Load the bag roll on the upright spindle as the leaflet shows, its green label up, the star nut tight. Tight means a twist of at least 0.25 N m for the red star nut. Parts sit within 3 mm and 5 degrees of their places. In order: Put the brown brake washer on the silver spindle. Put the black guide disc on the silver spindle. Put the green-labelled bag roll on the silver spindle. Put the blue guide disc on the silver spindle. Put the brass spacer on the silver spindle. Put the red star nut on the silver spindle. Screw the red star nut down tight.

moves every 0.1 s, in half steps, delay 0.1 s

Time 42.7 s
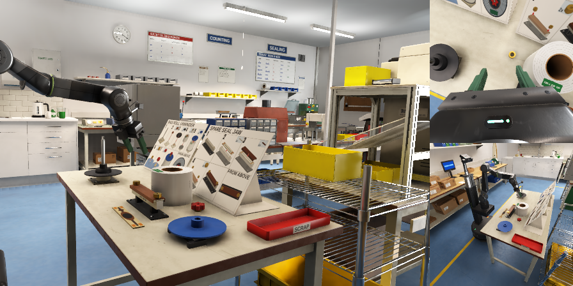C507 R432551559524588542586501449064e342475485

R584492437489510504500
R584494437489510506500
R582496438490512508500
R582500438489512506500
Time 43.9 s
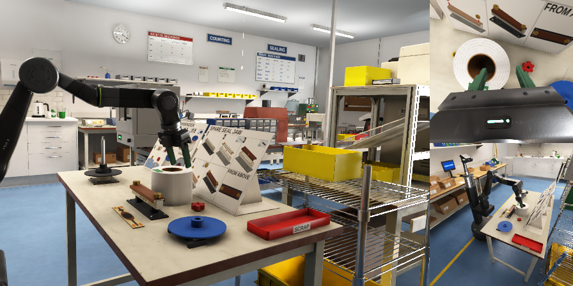C507 R471557533521595525576500436064e371486492

hold
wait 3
R496498501
hold
hold
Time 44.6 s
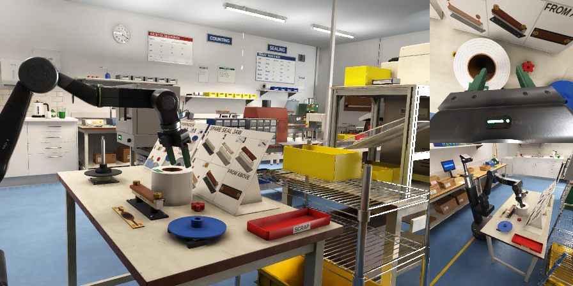C507 R471557533521595525576500436064e371486492

hold
R506510506
R513524513
R512536511498500501500
R506540504
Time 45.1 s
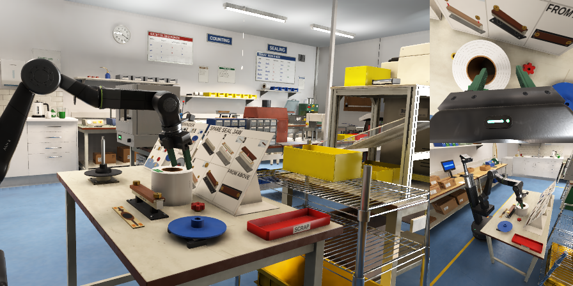C507 R473561535521595525576500436064e374488494

R500542500
R497540499
R497528499
R497518499
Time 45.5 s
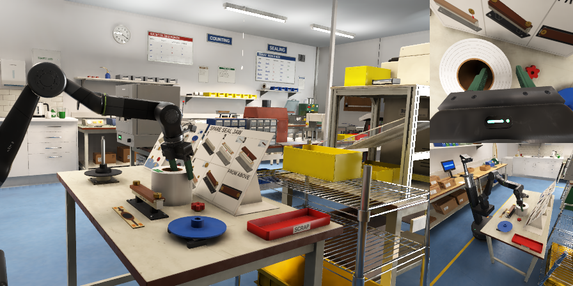C507 R473570535520595524576500436064e376489495

R498508501
hold
hold
hold
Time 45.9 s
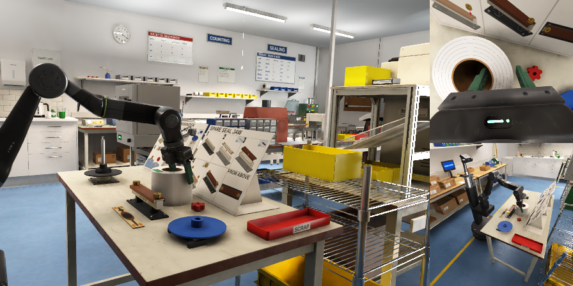C507 R473572535521595524576500436064e376490495

R499498498500500500460
R499498498500500500460
R497498499500500500460
hold
R498498501500500500460
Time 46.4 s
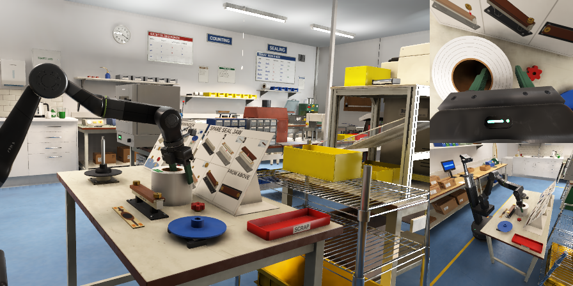C507 R473572535520595524576500436042e376490495

R498498501500500500460
R498498501502500499490
R498498501502500499490
R500498500499500498490
hold
hold
R497498499
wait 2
R501474502501502497500
R503448508
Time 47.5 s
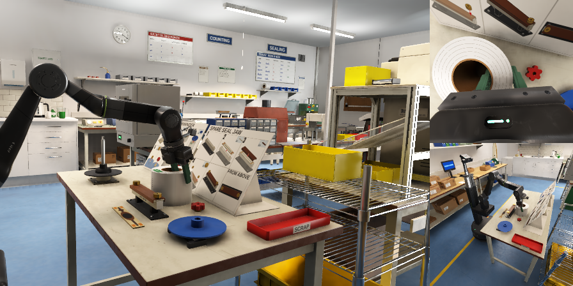C507 R473572535520595524576500435041e375489495

R503418528502502499500
R504408547503504501500
R494404561
R480410570503502501500
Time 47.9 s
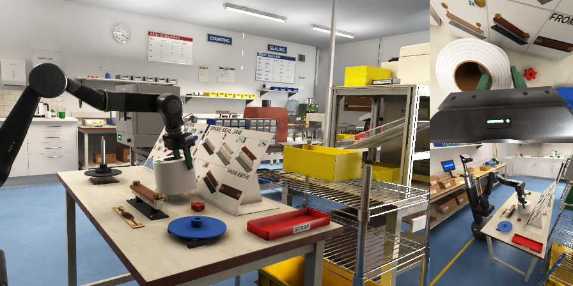C507 R475556543522595523575499434042e374490498

R461418572
R448430571503502501500
R437434568
R429438564504502501500
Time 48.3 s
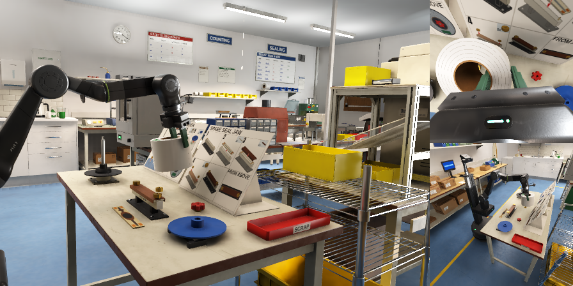C507 R466540559522595522574498433042e369489504

R423444560
R418448556503502503500
R414452553
R412454551503502501500
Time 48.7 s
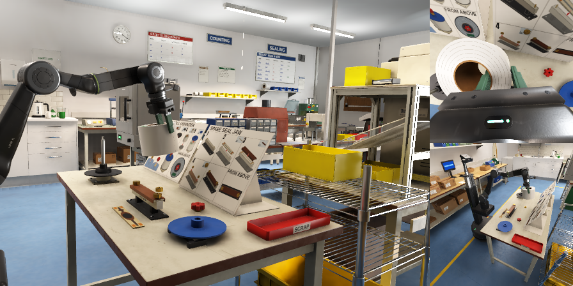C507 R449529572523595522573499431042e359486506

R409456548
R406458547
R405460543
R404462541
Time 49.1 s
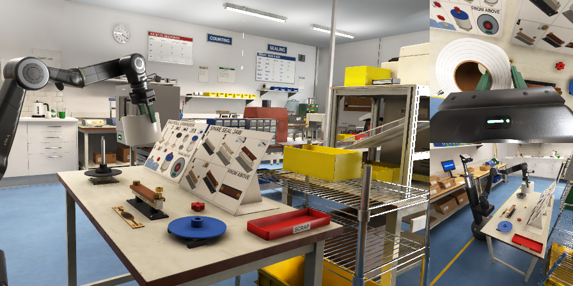C507 R429521583524595522572498431042e349483506

R402464540503498503500
R402468540503496503500
R400472541503494503500
R400478536503492501500
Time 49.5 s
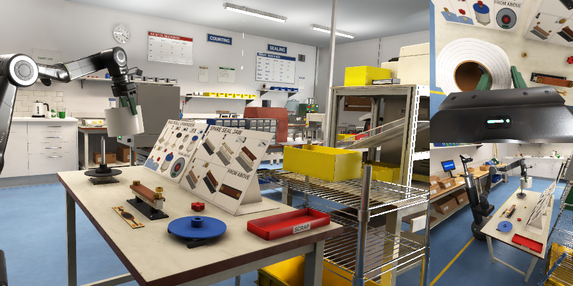C507 R408515593523595522573498432042e341481507

R409492531503492501500
R424506526503492503500
R455520516
R482526504
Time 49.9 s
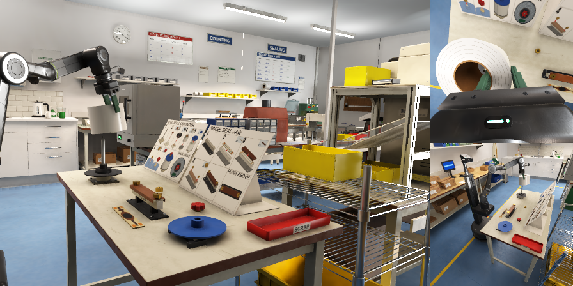C507 R390516600522595523577498436042e335480506

R497516497
hold
hold
hold
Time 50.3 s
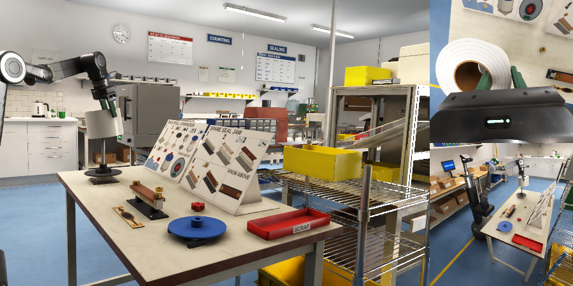C507 R389519601521595524577498436042e335479505

R499494496503500503500
hold
R496502493504500505500
R489516491501500510500
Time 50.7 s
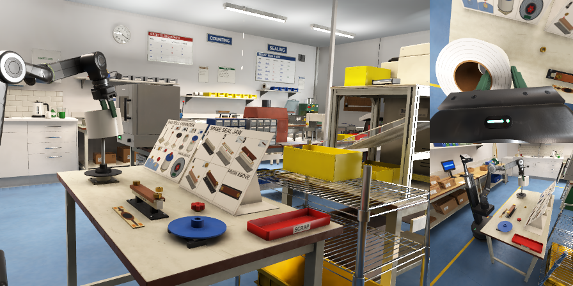C507 R389520601520595524577500436042e335479505

R488536489500500513500
R494556494499500511500
R501570496501500510500
R503574497501500510500
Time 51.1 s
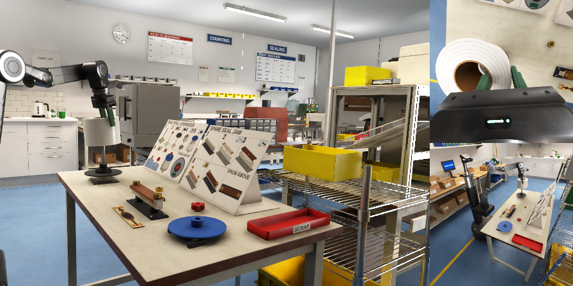C507 R388533600514596523577504436042e336479505

R503572497501500508500
R501568497499500509500
R501556497501500508500
R501540497503500508500
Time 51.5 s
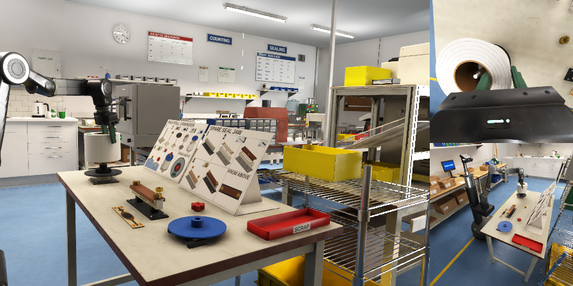C507 R389550600509597521576507436042e337480507

R501520496
R499504496
hold
hold
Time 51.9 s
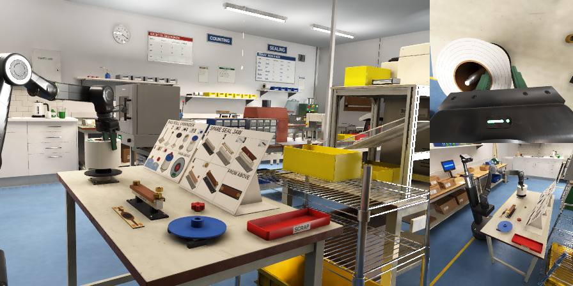C507 R389554600508597521576508436042e338481508

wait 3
R501492496
R501492496501500504500
hold
hold
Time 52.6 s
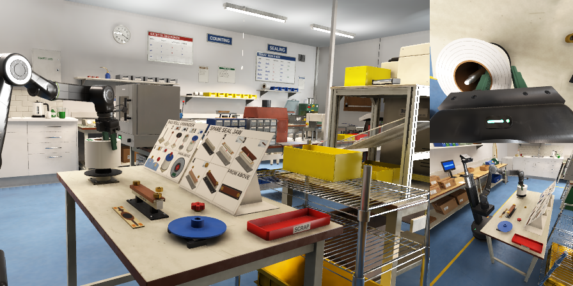C507 R389554600507598521576508436042e338481508

hold
R497502499503498501500
R496512499
R496518499501500502500
R497516499
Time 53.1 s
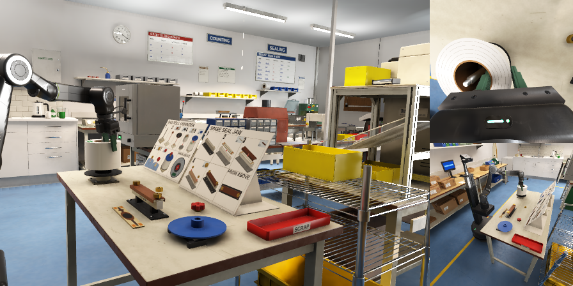C507 R389556600508598521577507436042e338481509

R499516496
R499512496
R499504496
hold
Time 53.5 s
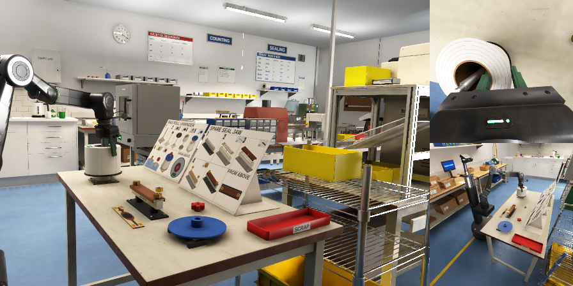C507 R389561600508598520577507436042e338482510

hold
hold
R497498499500500500511
hold
R499500498
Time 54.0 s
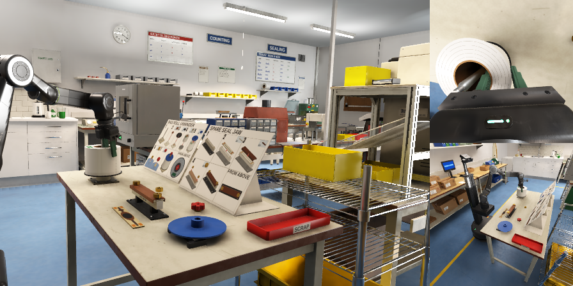C507 R388561600509598520577506436042e338482510

hold
hold
hold
hold
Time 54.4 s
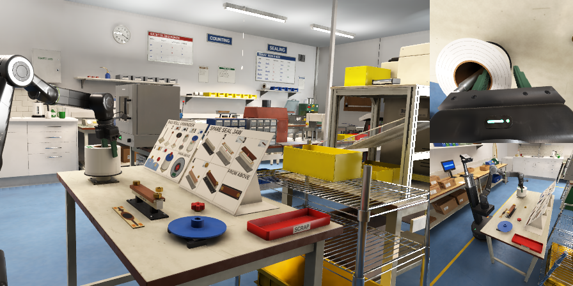C507 R388561600508598520577507436053e339482510

hold
R499472498
R499446496
R503430490
R512426481502502499500
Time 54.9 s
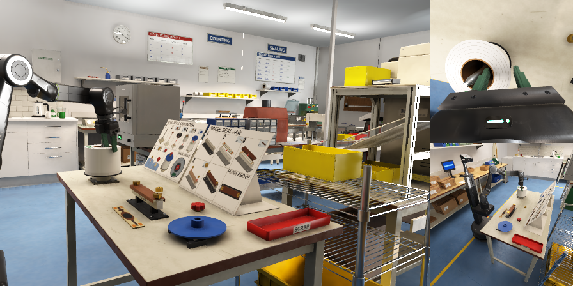C507 R389552599508598520577507436053e338481508

R532440457501506497500
R549460433501510497509
R560478416502514499500
R564490410503516497500
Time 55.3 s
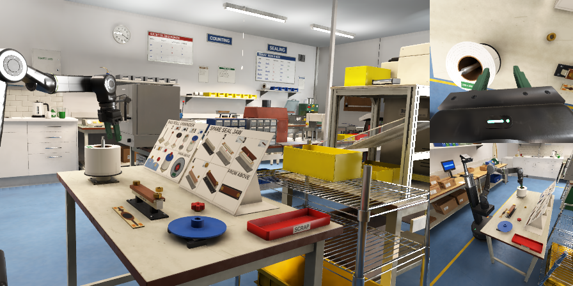C507 R398542586510597521572507431053e338478499

R566496410503516497500
R564498410501516497500
R564502410501516496500
R564506410502516495500
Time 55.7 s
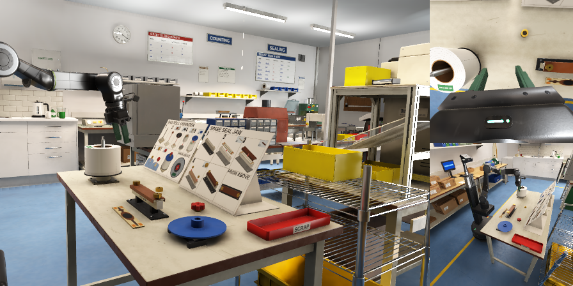C507 R413542567515597521563507423062e339475489

R564506408502516495500
R564506408501516496500
R564508410500518494500
R564510410500518494500
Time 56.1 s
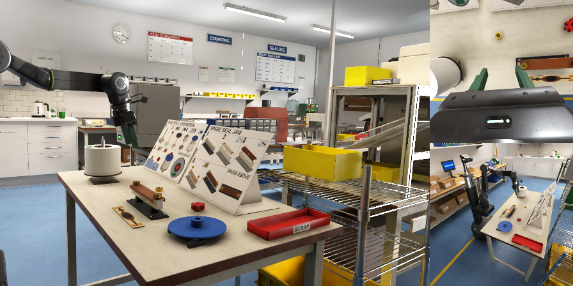C507 R427544547521595521553506416062e339474483

R564510410500516494500
R564510410502518493500
R563512411500518494500
R562512409500516494500
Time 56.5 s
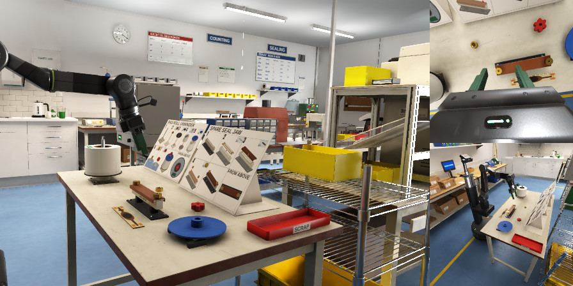C507 R442547527528594518542505409062e342474480

R562514409500516494500
R562516409500518494500
R563518411498516494500
R563518411498516494500
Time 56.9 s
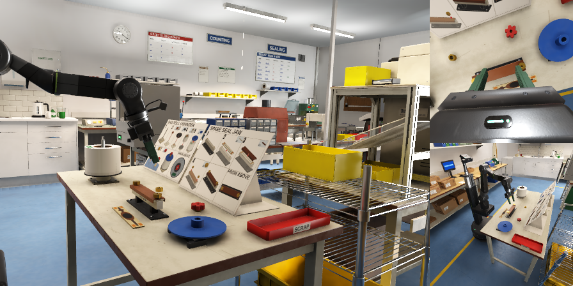C507 R455550507534593515531504405062e347475478

R563522411498516494500
R561524412498516494500
R561526412498514494500
R559530414498514494500
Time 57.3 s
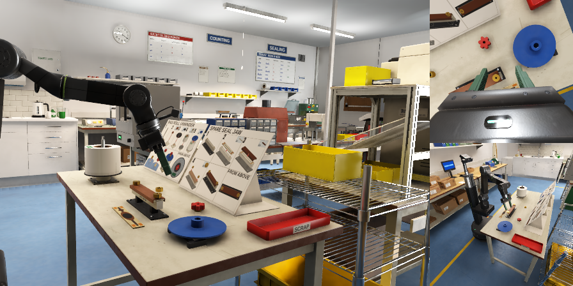C507 R469556487538592510520502402062e357478476

R558538417498514494500
R558544421498512494500
R553554433499510496500
R548558448497508497500
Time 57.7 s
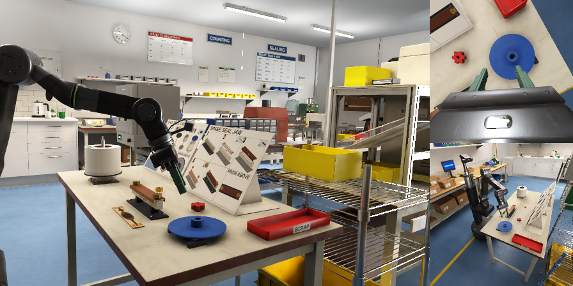C507 R482566470542591506511501401062e370483473

R534552469
R521538487
R508518497
hold
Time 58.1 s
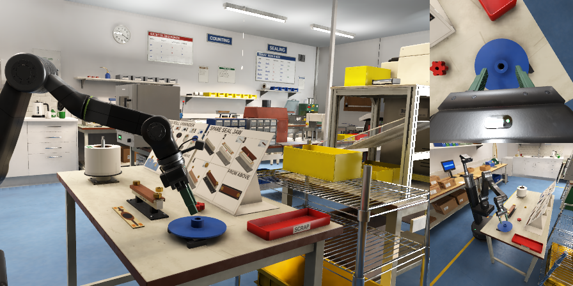C507 R488575465542591504509500400062e377487472

R496498501
hold
hold
hold
hold
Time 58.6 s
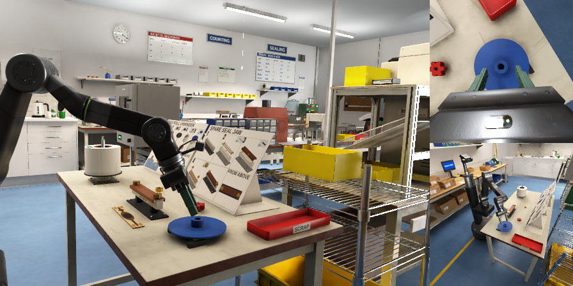C507 R488575465542590504509500400062e377487472

R497498503
hold
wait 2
R507508502
R516520503
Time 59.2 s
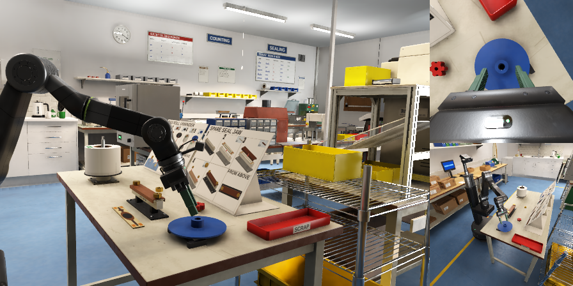C507 R488576466542590504509500400062e378487472

R513532502
R506532500501502497500
R500526500
R498516501500500500500
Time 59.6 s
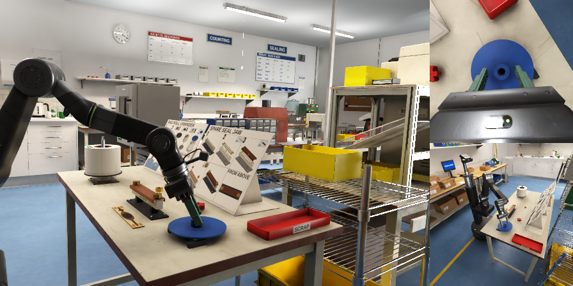C507 R491583466543590504508500400062e382490473

R498508501
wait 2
R496498501500500500460
R496498501500500500460
R498498501500500500460
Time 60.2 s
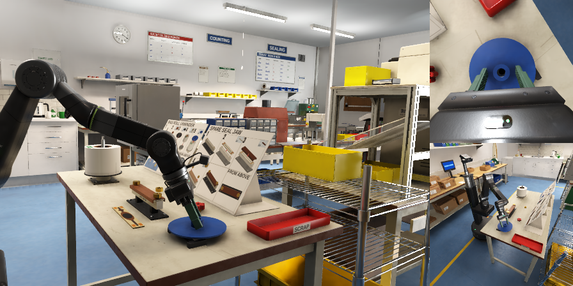C507 R491585466543590504509500400062e383490473

hold
R497498499499500498460
hold
R498498501500500500500
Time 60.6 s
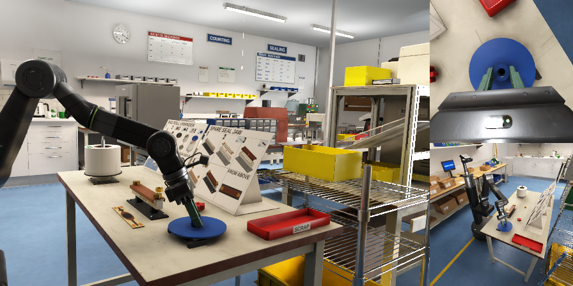C507 R491584466543590504509500400035e383490473

R498498501
hold
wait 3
R496474501
R496446501
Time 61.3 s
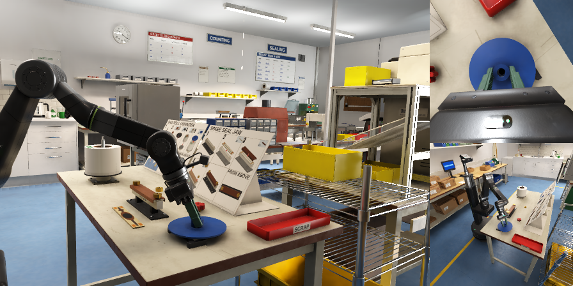C507 R491584466542590504509500400035e382490473

R492418509500498500500
R488404519500496500500
R476400534499494498500
R465408546499492498500
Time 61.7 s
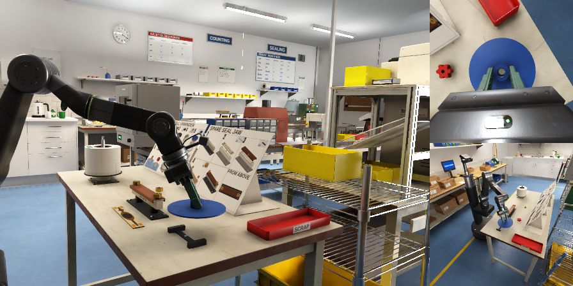C507 R489566469543590505511500401035e374485473

R456418557500490500500
R451428566501486502500
R444438572500484500500
R439446576500484500500
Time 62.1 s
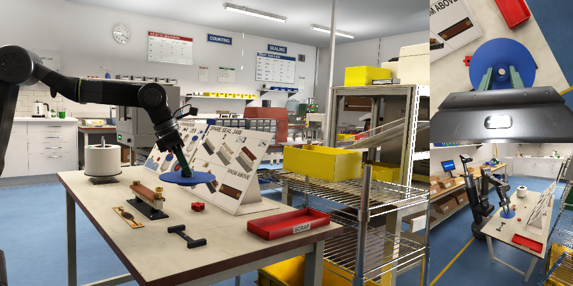C507 R480549482542590508519500402035e362479476

R435452577500482500500
R436456579502482499500
R435462582502482499500
R435464582500480500500
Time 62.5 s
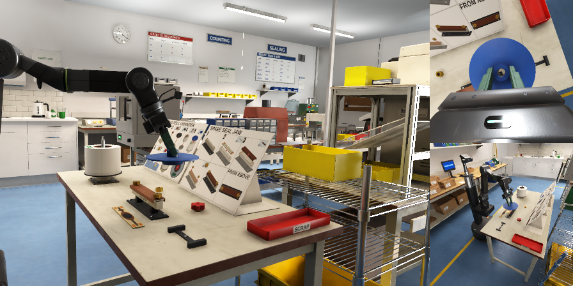C507 R466540500541590514532500405035e349476477

R433468582500478500500
R433472582501478502500
R433472582501478502500
R431476583500478500500
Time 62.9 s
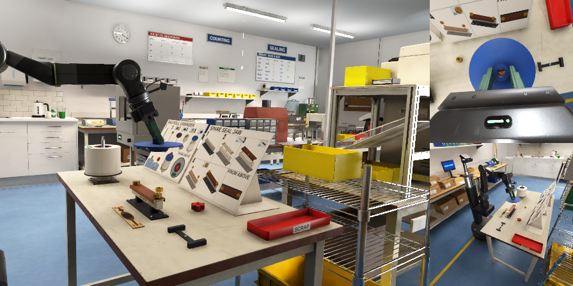C507 R452533518538590520547500412035e341474477

R431478583502476499500
R431478583502476499500
R431480583500476500500
R429482583501476502500
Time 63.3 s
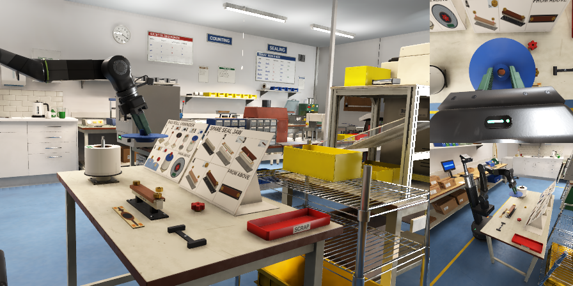C507 R437528537534590526562499421035e335473477

R430484585501476502500
R429484583500476500500
R431486583502476499500
R431486583502476499500
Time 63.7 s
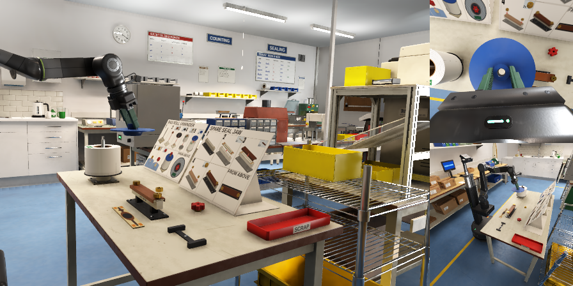C507 R421525555529590532575499434035e332473479

R431488583501476502500
R429490583501476502500
R429492583502478499500
R429492583502478499500
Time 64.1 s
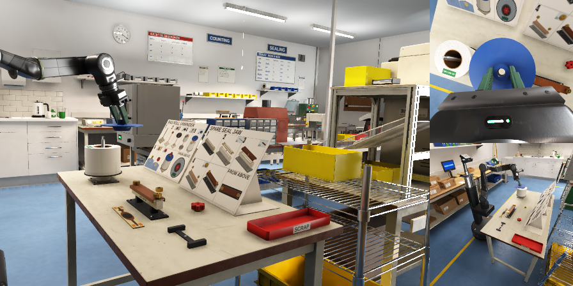C507 R406523574522591536586500448035e332473483

R431492583500478500500
R431496583501478502500
R431502583503480501500
R432506580502482499500
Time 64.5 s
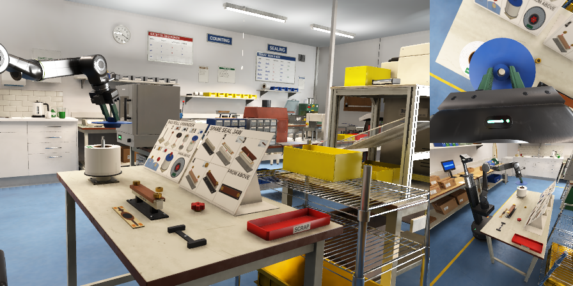C507 R391523593516591539593500463035e333475492

R438518572500484500500
R449528560501486502500
R468536536
R487534513502496499500
